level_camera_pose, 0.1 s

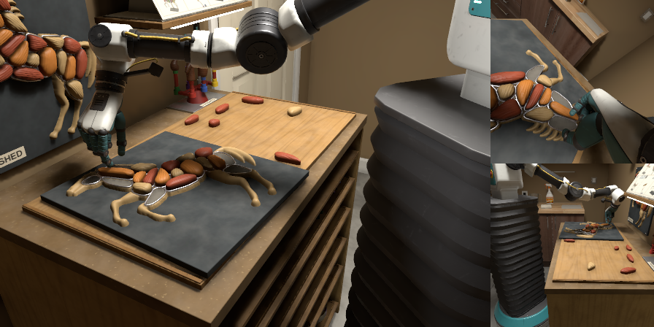R -286 401 785, 4 99 9, -31 10 -94, 17, tips 15 24 124, 15 69 125, 6 43 74, -10 40 66, -22 39 60. Base. Camera 471, -1 47 88, 100 1 0
R428600446504599509469510406017t500500500i500500500m500500500r500500500l500500500 B500500500

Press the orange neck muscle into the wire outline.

R427604446503599510469511406017t500501500i499500500
